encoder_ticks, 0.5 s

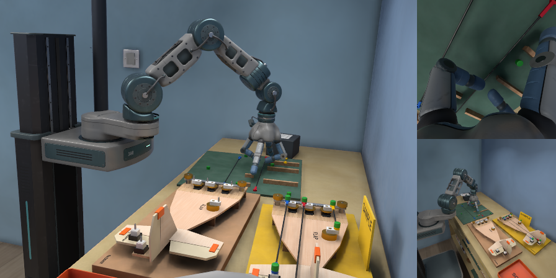R joints 11 -51 40 94 0 46 40, 551 237 828, -1 -1 -100, 100 -1 -1, 14, tips 0 -16 128, 124 0 138, 0 16 127, -124 0 138. Torso joints 576. Base. Camera 848 -1126 1254, -34 91 -24, 93 35 4
2177,1472,2506,3121,2048,2570,2501,14,0,-16,128,124,0,138,0,16,127,-124,0,138,576,0,0,2048

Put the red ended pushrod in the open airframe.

2178,1468,2509,3126,2051,2556,2497,14,0,-17,128,124,0,138,0,16,128,-124,0,138,576,0,0,2048
